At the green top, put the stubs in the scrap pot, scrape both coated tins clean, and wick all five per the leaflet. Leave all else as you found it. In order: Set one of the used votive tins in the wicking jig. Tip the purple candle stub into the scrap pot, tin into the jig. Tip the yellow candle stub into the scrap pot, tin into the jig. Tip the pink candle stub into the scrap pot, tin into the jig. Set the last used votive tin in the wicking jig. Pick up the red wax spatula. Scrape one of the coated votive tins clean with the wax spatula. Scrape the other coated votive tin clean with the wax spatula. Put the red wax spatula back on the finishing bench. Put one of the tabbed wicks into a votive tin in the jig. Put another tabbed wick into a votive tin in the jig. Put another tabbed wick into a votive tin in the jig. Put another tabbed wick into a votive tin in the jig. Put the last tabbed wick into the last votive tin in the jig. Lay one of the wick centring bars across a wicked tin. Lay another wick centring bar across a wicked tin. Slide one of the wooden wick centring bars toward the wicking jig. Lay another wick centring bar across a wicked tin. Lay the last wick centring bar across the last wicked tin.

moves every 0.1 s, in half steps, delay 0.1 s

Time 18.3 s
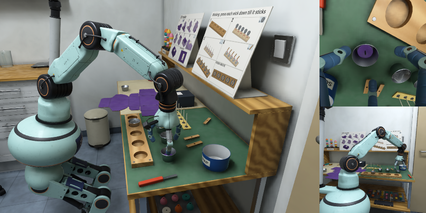C522 R506607423496599514482485597086t500449647i544526646m456526647e442514462

hold
R502498499
hold
R500500500
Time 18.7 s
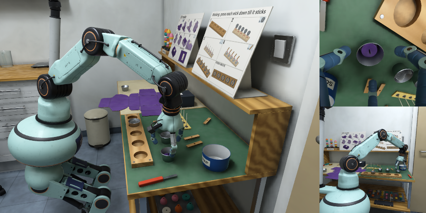C522 R508608422496599517479483596086t500449647i544526646m456526647e444518460

R500504500t500506500i495497500m505497500
R500516500t500512500i490494500m510494500
R497530499t500512500i490494500m510494500
R497538499t500512500i490494500m510494500
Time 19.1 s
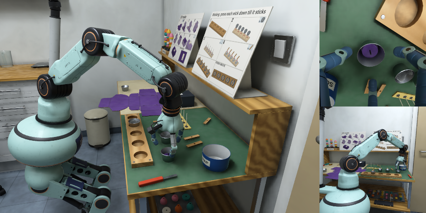C522 R508609422496599517479483596077t500454647i541524646m459524647e444518459

R497538499t500512500i490494500m510494500
R500522500t500512500i490494500m511494500
R500506500t500512500i490494500m511494500
Rt500501499i498499499m502499499
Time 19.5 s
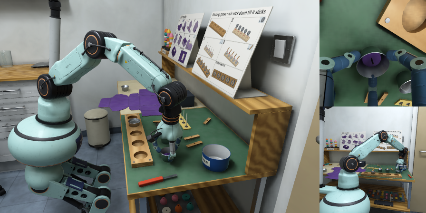C522 R508616422496599517479483596051t500468647i530517647m470517647e445521458

R500500500t500503498i493496497m506496497
R500498500t500506496i489493495m510493495
R500488500t500509497i488493496m511494496
R502474499494500499500i489494496
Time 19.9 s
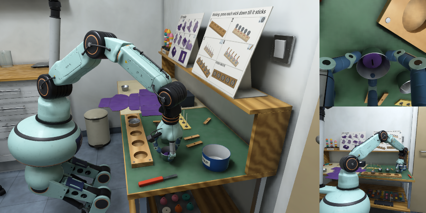C522 R508616422496599517479483596049t500469646i529516646m471516646e445521459

R506448498479500495500
R515428497460500491500
R540432487440500487500t500508498
R567450478429500485500
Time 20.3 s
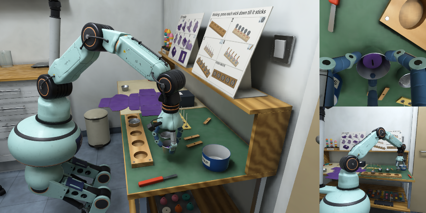C522 R510606421500600501479499598048t500469646i528516646m472516646e442512465

R592470468424500484500
R605482462421500484500
R611490460420498482500
R611492460420498482500
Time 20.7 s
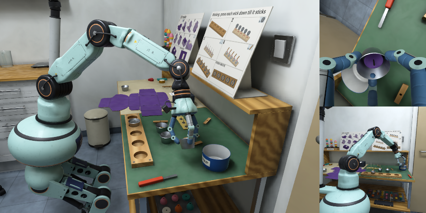C522 R527598413510586450482551584048t500469646i528516646m472516646e446513475

R592496471422498481500
R568500483422500481500
R538504498424500481500
R515512511425498483500
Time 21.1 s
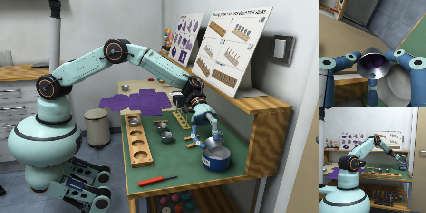C522 R547595405518545412490589544048t500469646i528516646m472516646e459531480

R502514518428498484500
R497512517434498485500
R497512514448498487500
R497510509463500492500
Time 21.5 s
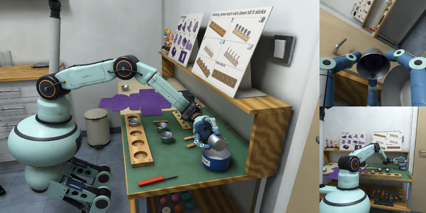C522 R548596408521495402501600495048t500469646i528516646m472516646e465549483

R498506504481500496500
hold
hold
R500500500
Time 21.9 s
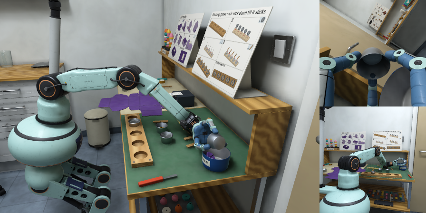C522 R548596409521478405505598478048t500469646i528516646m472516646e467558483

R500500500
R501498497506500501500
R501496494519500504500
R500494490539502507500
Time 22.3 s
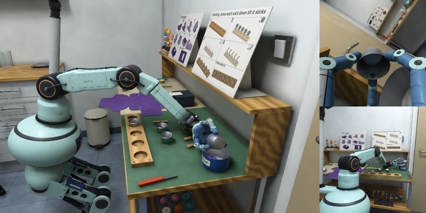C522 R548596409521479404505598480048t500469646i528516646m472516646e467557483

R500488483561502514500
R496488481573500518500
R489488483577500517500
R468496495576500516500
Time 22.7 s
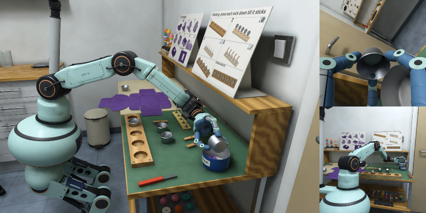C522 R548596406520519404496598519048t500469646i528516646m472516646e462539482

R435504508572500514500
R407512520568500514500
R389516525566500515500
R382520525563500515500
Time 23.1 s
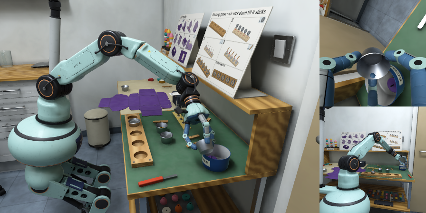C522 R535598407516567427486574565048t500469646i528516646m472516646e451519478

R380522524563502515500
R382524525565502516500
R382526525566500515500
R382526525565500516500
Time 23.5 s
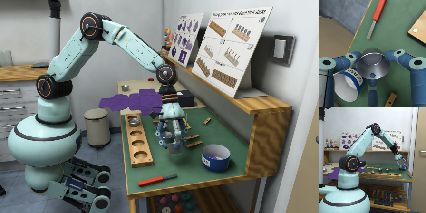C522 R510603414509593464480537591048t500469646i528516646m472516646e438504474

R387526526562500516500
R402522523555500513500
R429518517541500511500
R458512509524500507500
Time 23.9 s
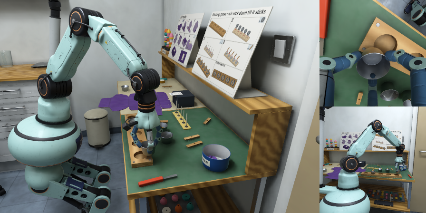C522 R487608420500600506478494597048t500469646i528516646m472516646e431501466

R482506505
hold
hold
hold
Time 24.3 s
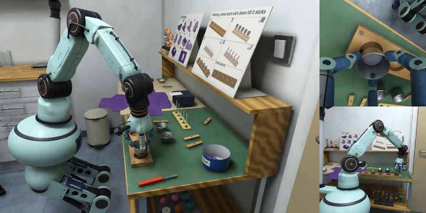C522 R482609422497599517479483596048t500469646i528516646m472516646e430502464

R498502501501500502500
hold
R498504501493500500500
R498510501484500499500
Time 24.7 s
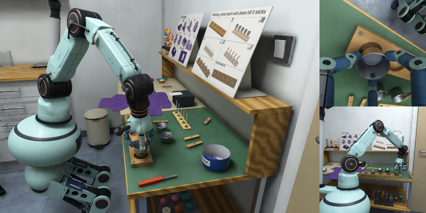C522 R481610422497599517479483596048t500469646i528516646m472516646e431502463

R499518503486500497500t500508497i489495497m511496497
R499524503492500498500
R500524500
R500516500
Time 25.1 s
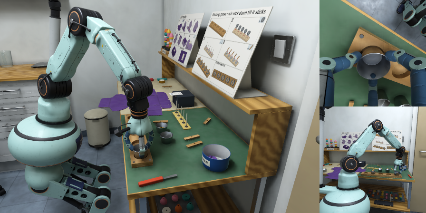C522 R481614422498600509479491597048t500470646i529517646m472517646e431501466

R500506500
hold
R500500500
hold
Rt500505499i491496498m508496498
R500498500t500502499i497499499m503498499
R500496500t500499500i501500500m499501500
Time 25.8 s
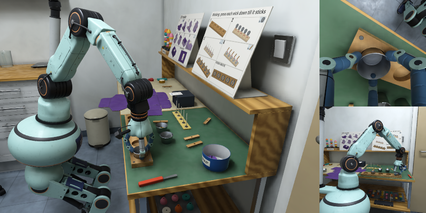C522 R481615422498600508479491597048t500469646i529517646m472517646e431502465

R500492500t500497500i503502500m497502500
R500488500t500495500i504502500m496503500
R501476502t500481500i515509500m485508500
R503462508500498500500t500482500
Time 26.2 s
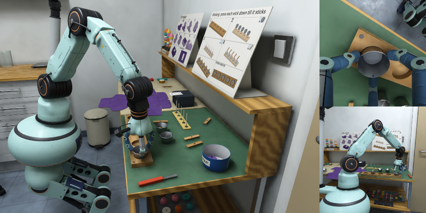C522 R481613422498600508478491597057t500465646i532519647m468519647e431501466

R509452528501492502500i511506500
R519450552501486502500t500495500i504502500
R529460577502478503500
R535472594504474502500
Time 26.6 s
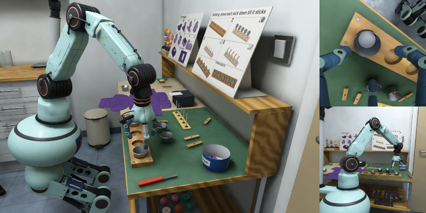C522 R484603430497600508471491595086t500449646i544526647m456526647e428497471

R540486601504474502500
R540496608507472503500
R541502605507472503500
R539508604507472503500
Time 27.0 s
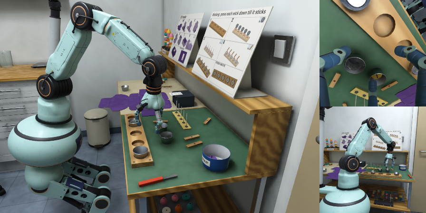C522 R493601453493599510452487587087t500449646i545526647m455526647e429496480

R538522598506474501500
R533534587506476501500
R525532565506482501500
R518526544504488499500
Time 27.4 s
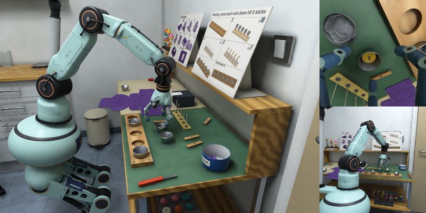C522 R500606473489599512437484576087t500449646i545526647m455526647e435499486

R506514520504494499500
R501504504502498499500
hold
R500500500500500500500
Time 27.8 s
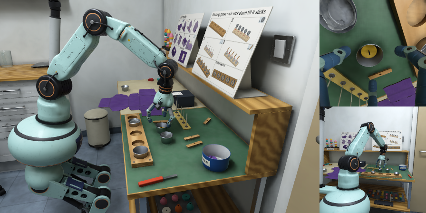C522 R502608477488599513434483573087t500449646i545526647m455526647e437501488

R500502500t500506500i495497500m505497500
R500516500t500512500i490494500m510494500
R503530501t500512500i490494500m510494500
R503538501t500512500i490494500m510494500
R502536499t500512500i489494500m510494500
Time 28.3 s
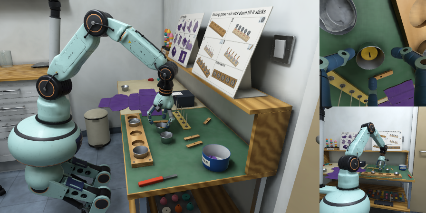C522 R502612477488598513434482573069t500458646i537521647m463521647e439503488

R500524500t500512500i489494500m511494500
Rt500512500i489494500m511494500
Rt500501500i497498499m502499499
Rt500503498i493496497m506496497
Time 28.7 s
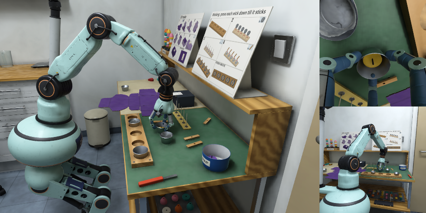C522 R502617477488598513434483573049t500470647i529517648m471517648e441505487

R500498500t500506496i489493494m510494495
R502488499t500508497i488493495m512494496
R504474495496500498500i489494496m511495496
R514452481488502493500
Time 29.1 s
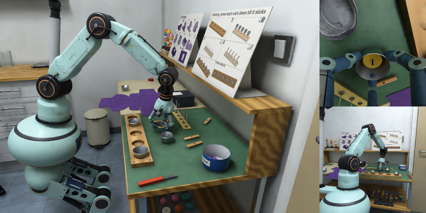C522 R503616477488598513434483573048t500469646i528516646m471516646e441504487

R526432468480504489500
R539422451470508484500m510495497
R550424439462508480500
R560440428460508477500
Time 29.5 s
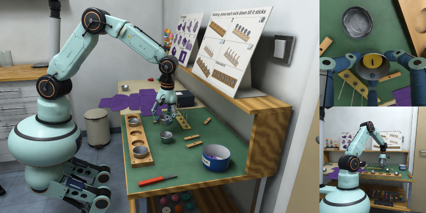C522 R508603470496600499436498576047t500469646i528516646m472516646e435499489

R565462422460508477500
R571484413459508475500
R575498408458508473500
R577504406459508472500
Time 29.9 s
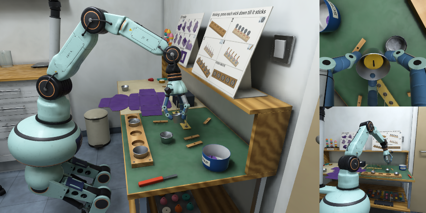C522 R522593452512595470443531576047t500469646i528516646m472516646e436500489

R578504405461508471500
R577504406461506471500
R578508405460506469500
R577510406460504469500
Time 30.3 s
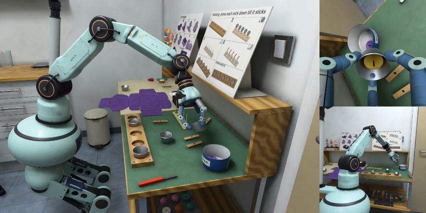C522 R539593431527578444457562565047t500469646i528516646m472516646e445509485

R572512410460504469500
R560516425457504469500
R543518449451502468500
R520518479443500466500
